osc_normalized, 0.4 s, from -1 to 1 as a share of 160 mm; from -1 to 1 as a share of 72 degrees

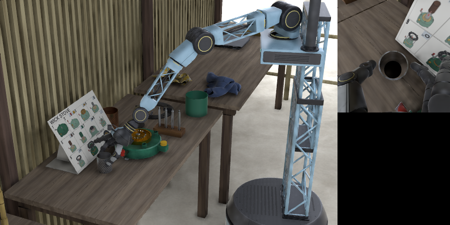R 906 550 73, 59 35 -73, 50 -87 0, 93, tips 0 -60 176, 30 124 158, 0 57 178, -30 125 156. Base. Camera 246 2767 1420, 14 -89 -43, -99 -15 0

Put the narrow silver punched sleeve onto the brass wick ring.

[0.004, -0.003, -0.010, 0.000, 0.000, 0.000, -0.18, 0.000, 0.014, -0.001, 0.000, 0.000, 0.000, 0.000, -0.024, 0.000, 0.000, 0.000, 0.000, 0.000, 0.000, 0.000]
